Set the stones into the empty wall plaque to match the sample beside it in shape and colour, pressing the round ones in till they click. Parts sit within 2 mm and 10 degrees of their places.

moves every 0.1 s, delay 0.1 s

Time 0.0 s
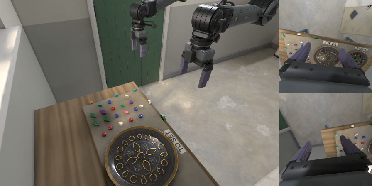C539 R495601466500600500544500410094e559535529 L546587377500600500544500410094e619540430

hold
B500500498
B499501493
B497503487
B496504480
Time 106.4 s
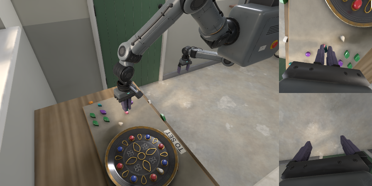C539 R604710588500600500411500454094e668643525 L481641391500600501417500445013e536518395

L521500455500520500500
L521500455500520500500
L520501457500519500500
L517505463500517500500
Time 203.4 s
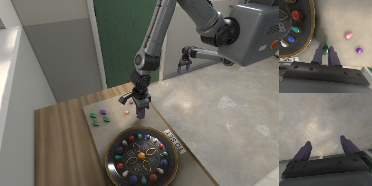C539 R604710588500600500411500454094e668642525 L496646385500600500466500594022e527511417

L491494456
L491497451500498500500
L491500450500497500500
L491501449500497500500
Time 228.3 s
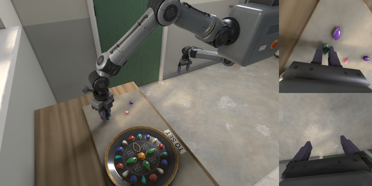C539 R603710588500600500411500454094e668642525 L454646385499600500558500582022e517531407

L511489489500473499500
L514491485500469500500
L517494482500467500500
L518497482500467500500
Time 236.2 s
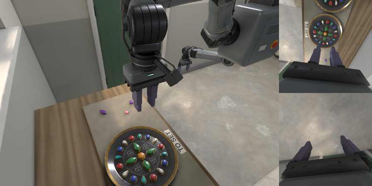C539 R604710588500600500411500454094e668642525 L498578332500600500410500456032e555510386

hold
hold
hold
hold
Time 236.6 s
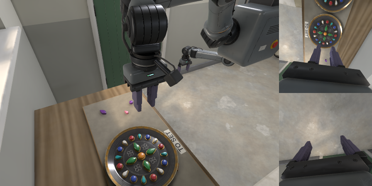C539 R604710588500600500411500454094e668642525 L498578332500600500410500456032e555510386

done
